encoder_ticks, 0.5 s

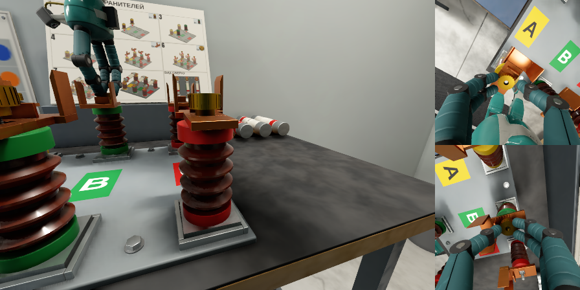R joints 122 30 -68 58 -87 101 -103, 596 -5 151, 0 0 -100, 93 -37 0, 17, tips 0 -18 145, 12 16 146, -12 17 146. L joints 132 81 -86 130 -66 85 8, 376 179 153, -1 0 -100, 37 -93 0, 30, tips 0 24 145, 12 -23 147, -12 -23 147. Torso joints 392. Base. Camera 179 -43 142, 85 -44 -29, -46 -89 0
3432,2392,1270,2703,1059,3198,871,17,0,-18,145,12,16,146,-12,17,146,3553,2966,1073,3526,1292,3014,2133,30,0,24,145,12,-23,147,-12,-23,147,392,0,0,2048

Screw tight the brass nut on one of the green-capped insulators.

3436,2392,1259,2701,1064,3187,1629,2,0,-14,144,12,14,145,-12,13,146,3552,2966,1073,3525,1292,3014,2132,30,0,25,146,12,-23,147,-12,-23,147,392,0,0,2048
